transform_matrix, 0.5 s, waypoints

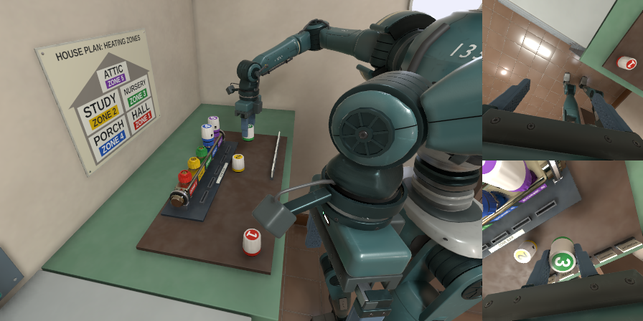R 405 -378 118, 0 0 -100, -54 -84 1, 41. L 370 270 236, 0 0 -100, 0 -100 0, 110. Base. Camera 488 437 520, -6 -84 -54, -100 7 0
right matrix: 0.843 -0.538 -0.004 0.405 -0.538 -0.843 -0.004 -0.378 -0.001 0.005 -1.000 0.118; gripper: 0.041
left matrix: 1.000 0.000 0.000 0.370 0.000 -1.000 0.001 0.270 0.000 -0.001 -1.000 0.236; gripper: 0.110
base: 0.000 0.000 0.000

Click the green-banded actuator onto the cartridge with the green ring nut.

right matrix: 0.602 -0.798 -0.002 0.507 -0.798 -0.602 -0.003 -0.291 0.001 0.004 -1.000 0.164; gripper: 0.031
left matrix: 1.000 0.000 0.000 0.370 0.000 -1.000 0.000 0.270 0.000 0.000 -1.000 0.236
